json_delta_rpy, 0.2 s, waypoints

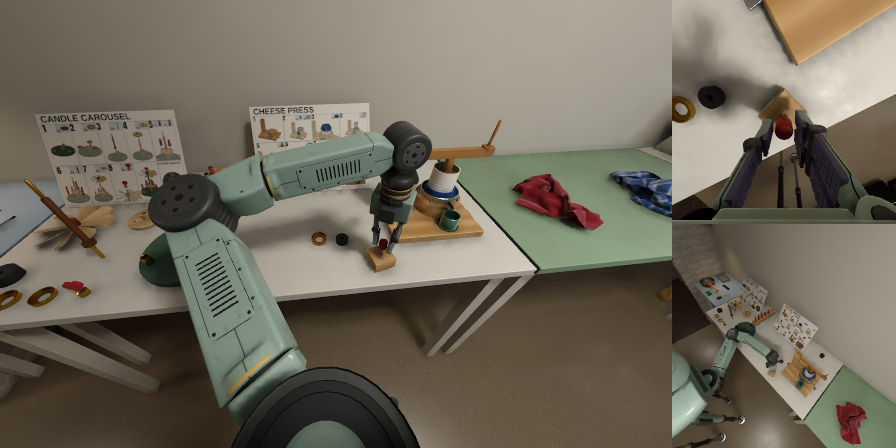R 604 -167 84, 0 0 -100, -50 -87 0, 27. Base. Head -6 43. Camera 238 -8 501, 72 -7 -69, -10 -99 0

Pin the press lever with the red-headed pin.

{"arm": {"position": {"x": 0.1, "y": -0.1, "z": 0.4}, "grip": 0.09}, "base": {"forward": 0.0, "left": -0.2, "turn_left": 0.0}}
